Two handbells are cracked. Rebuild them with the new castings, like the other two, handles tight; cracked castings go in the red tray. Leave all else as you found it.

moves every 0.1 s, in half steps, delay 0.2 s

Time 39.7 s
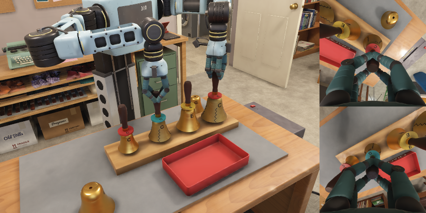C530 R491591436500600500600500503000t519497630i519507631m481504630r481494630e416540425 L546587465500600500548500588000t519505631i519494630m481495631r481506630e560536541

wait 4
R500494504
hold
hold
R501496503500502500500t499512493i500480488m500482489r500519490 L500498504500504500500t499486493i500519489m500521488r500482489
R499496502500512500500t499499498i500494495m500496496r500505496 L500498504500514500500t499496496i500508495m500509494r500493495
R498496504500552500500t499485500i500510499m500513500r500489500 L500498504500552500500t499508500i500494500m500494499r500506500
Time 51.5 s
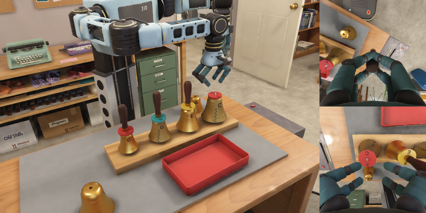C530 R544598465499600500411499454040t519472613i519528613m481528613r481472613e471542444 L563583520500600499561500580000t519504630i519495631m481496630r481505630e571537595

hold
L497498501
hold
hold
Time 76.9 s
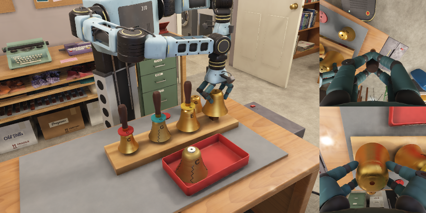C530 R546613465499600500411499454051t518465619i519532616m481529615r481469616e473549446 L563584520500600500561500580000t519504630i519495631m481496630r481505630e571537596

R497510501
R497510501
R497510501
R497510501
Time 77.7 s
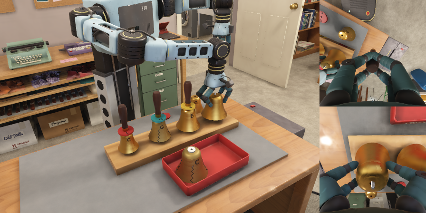C530 R546617465499600500411499454051t518465619i519532616m481529615r481469616e473551447 L563584520500600500561500580000t519504630i519495631m481496630r481505630e571537596

R497510501
hold
R496496500
hold
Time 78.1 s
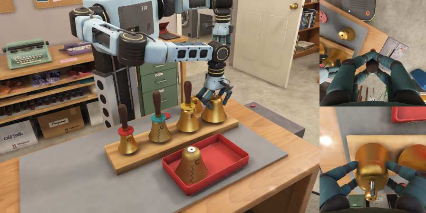C530 R546619465500600500411499454051t518465619i519531616m481529615r481469616e473552447 L563583520500600500561500580000t519504630i519495631m481496630r481505630e571537596

hold
hold
R497496501
hold
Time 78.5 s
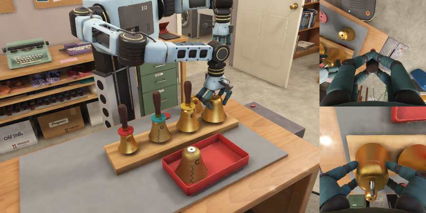C530 R546619465499600500411499454051t518465619i519531616m481529615r481469616e473552447 L563584520500600500561500580000t519504630i519495631m481496630r481505630e571537596

R497498501t500507499i500489496m500490496r500512495
Rt500502500i500497499m500498499r500503499
R498492499t500498503i500503502m500503502r500497502
R496480498t500497506i500505504m500505504r500495504
R496464498i500504504m500504504
R496444500
R498424499t500500498i500503504m500505505r500497504
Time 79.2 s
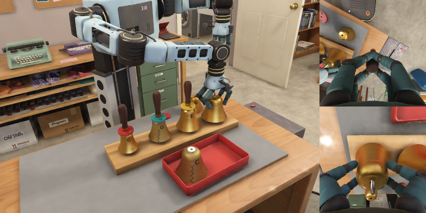C530 R546617465500600500411499454057t518462624i519535618m481533617r481465618e473550447 L563584520500600500561500580000t519504630i519495631m481496630r481505630e571537596

R498402495r500497503
R499396481i500502502m500504503
R496420444
R493454408
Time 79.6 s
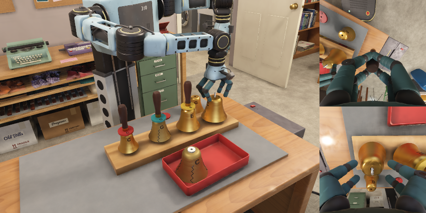C530 R546602464500600499411500454061t518461623i519539623m481538622r481461622e472544445 L563584520500600500561500580000t519504630i519495631m481496630r481505630e571537596

R481488383
R467506376t500499500
R453516377
R443520383
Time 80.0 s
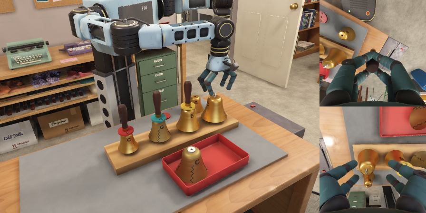C530 R544597447500600500411500454061t518461623i519539623m481539622r481461622e468541441 L563584520500600500561500580000t519504630i519495631m481496630r481505630e571537596

R434522387
R428522389
R424522391
R421522394
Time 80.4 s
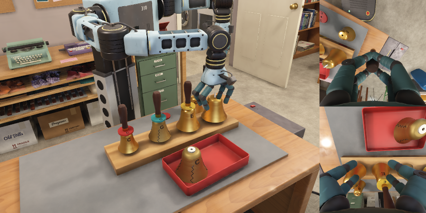C530 R536600430500600500411500454062t518460623i519539623m481539622r481461622e458543434 L563583520500600500561500580000t519504630i519495631m481496630r481505630e571537596

R418522399
R419524406
R429532421
R444538440
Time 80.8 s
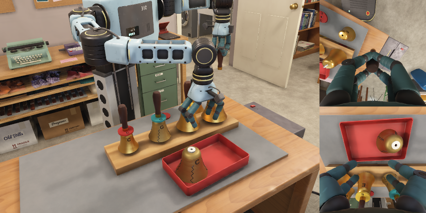C530 R521605410500600500411500454062t518460623i519539623m481539622r481461622e447544429 L563583520500600500561500580000t519504630i519495631m481496630r481505630e571537596

R464540465
R482534483
R493522496
hold
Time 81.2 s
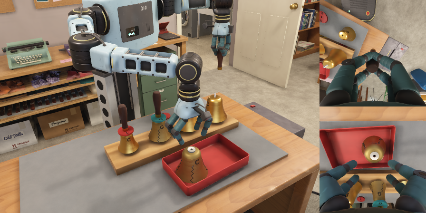C530 R514611402500600500411500454062t518460623i519539623m481539622r481461622e442547428 L562583520500600500561500580000t519504630i519495631m481496630r481505630e571537596

hold
hold
hold
hold
hold
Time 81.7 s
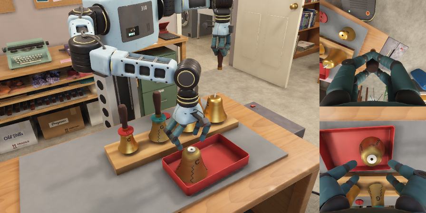C530 R514613402500600500411499454062t518460623i519539623m481539622r481461622e442547428 L563583520500600500561500580000t519504630i519495631m481496630r481505630e571537596

R501498503
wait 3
R496506503t500502498i500498497m500498497r500502497
R495516504t500513488i500487488m500487488r500513488
R495530504t500513488
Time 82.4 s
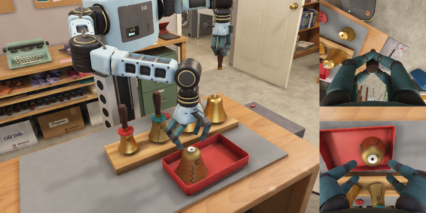C530 R514613402500600500411499454062t518460623i519539623m481539622r481461622e443547428 L563583520500600500561500580000t519504630i519495631m481496630r481505630e571537596

R498538504t500511490i500489490m500489490r500511490
R498538504t500508495i500492494m500492494r500509494
R499530502t500502499i500497498m500497498r500504498
R497518501t500502499i500499499m500498499r500502499
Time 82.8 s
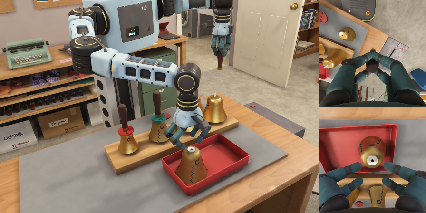C530 R514618403500600500411499454036t518474611i519526611m481526611r481474611e443550428 L563583520500600500561500580000t519504630i519495631m481496630r481505630e571537596

Rt500502499i500498499m500498499r500502499
Rt500505497i500493496m500493496r500507496
Rt500501499i500499499m500499499r500501499
Rt500503499i500495498m500495498r500505498
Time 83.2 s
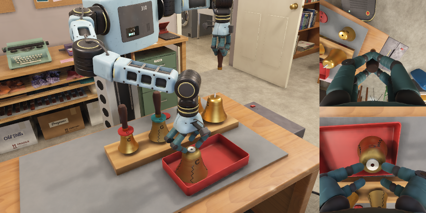C530 R514621403500600500411499454029t518478609i519523610m481523609r481477609e443551429 L563583520500600500561500580000t519504630i519495631m481496630r481505630e571537596

Rt500499502i500501502m500502502r500498502
Rt500504501i500496501m500496501r500504501
Rt500504501i500496501
Rt500505500m500496500
Rt500505500i500495500m500495500r500505500
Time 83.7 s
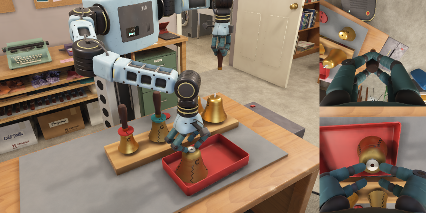C530 R514621403500600500411499454020t518482609i519518609m481518609r481482609e443551429 L563583520500600500561500580000t519504630i519495631m481496630r481505630e571537596

Rt500499500i500501500
Ri500501500m500496501r500504501
Rt500498500m500496501r500504501
Rm500495500r500505500
